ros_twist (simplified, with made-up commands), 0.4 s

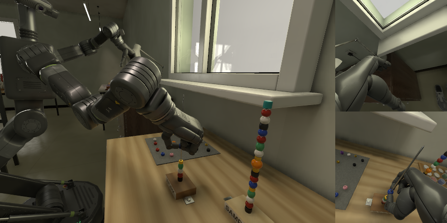R 270 -769 119, 19 27 -94, 81 -59 0, 4, tips 18 33 107, 18 58 108, 7 45 66, -10 42 59, -22 40 53. L 497 -86 363, 0 0 -100, -100 0 0, 96, tips 15 12 123, 21 -106 124, 4 -106 125, -13 -107 122, -28 -104 102. Camera -2 -1010 315, 65 72 -25, 74 -67 2

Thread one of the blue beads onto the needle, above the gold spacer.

right_twist: {linear: {x: -0.001, y: 0.002, z: -0.059}, angular: {x: 0.00, y: 0.00, z: 0.00}}
right_gripper: {position: 0.000}
right_thumb: {thumb_x: 0.000, thumb_y: 0.000, thumb_z: 0.000}
right_index: {index_x: 0.000, index_y: 0.000, index_z: 0.000}
right_middle: {middle_x: 0.000, middle_y: 0.000, middle_z: 0.000}
right_ring: {ring_x: 0.000, ring_y: 0.000, ring_z: 0.000}
right_little: {little_x: 0.000, little_y: 0.000, little_z: 0.000}
left_twist: {linear: {x: 0.001, y: 0.000, z: 0.000}, angular: {x: 0.00, y: 0.00, z: 0.00}}
left_gripper: {position: 0.096}
left_thumb: {thumb_x: 0.000, thumb_y: 0.000, thumb_z: 0.000}
left_index: {index_x: 0.000, index_y: 0.000, index_z: 0.000}
left_middle: {middle_x: 0.000, middle_y: 0.000, middle_z: 0.000}
left_ring: {ring_x: 0.000, ring_y: 0.000, ring_z: 0.000}
left_little: {little_x: 0.000, little_y: 0.000, little_z: 0.000}
